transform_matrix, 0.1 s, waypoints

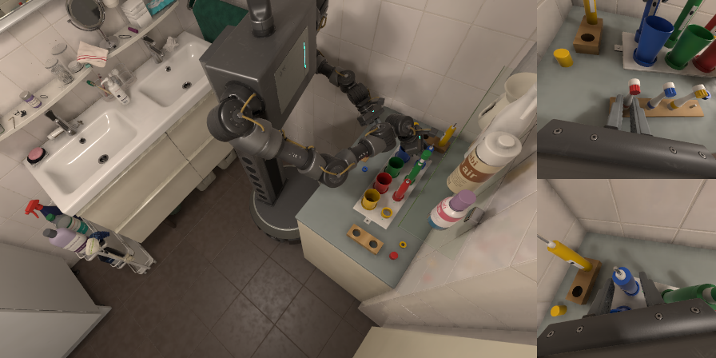R 609 150 111, 65 17 -74, 25 -97 0, 44. L 419 249 28, 73 -30 -62, -38 -92 0, 13. Base. Camera 470 -590 1093, -34 34 -88, 87 47 -16
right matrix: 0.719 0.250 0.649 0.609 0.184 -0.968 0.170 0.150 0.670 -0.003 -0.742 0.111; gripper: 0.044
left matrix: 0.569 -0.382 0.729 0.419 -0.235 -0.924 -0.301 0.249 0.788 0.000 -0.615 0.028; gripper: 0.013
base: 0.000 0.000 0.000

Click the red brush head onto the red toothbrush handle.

right matrix: 0.720 0.242 0.651 0.593 0.175 -0.970 0.168 0.144 0.672 -0.007 -0.741 0.115
left matrix: 0.568 -0.382 0.729 0.419 -0.236 -0.924 -0.301 0.249 0.789 -0.001 -0.615 0.038; gripper: 0.000
